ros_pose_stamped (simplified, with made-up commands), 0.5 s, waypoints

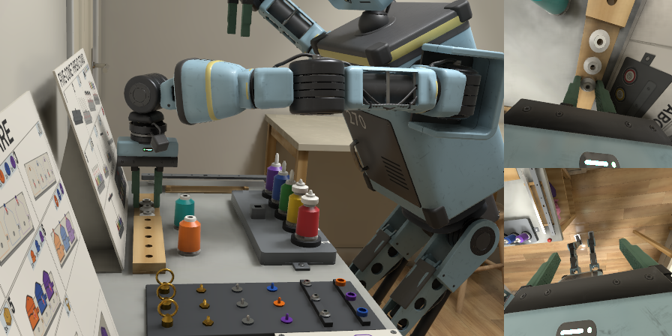R 406 -148 336, 0 0 -100, 0 -100 0, 110. L 663 177 17, 0 0 -100, 99 -12 0, 27. Base. Camera 821 1285 383, -30 -92 -25, -95 30 7
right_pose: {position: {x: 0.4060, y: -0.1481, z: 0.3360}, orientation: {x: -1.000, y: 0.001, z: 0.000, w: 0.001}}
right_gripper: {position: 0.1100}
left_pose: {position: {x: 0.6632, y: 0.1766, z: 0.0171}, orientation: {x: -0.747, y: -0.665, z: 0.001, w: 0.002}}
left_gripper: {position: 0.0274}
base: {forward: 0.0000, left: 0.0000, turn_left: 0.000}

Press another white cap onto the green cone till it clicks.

left_pose: {position: {x: 0.6600, y: 0.1782, z: 0.0360}, orientation: {x: -0.747, y: -0.665, z: 0.001, w: 0.002}}
left_gripper: {position: 0.0157}
base: {forward: 0.0000, left: 0.0001, turn_left: 0.000}
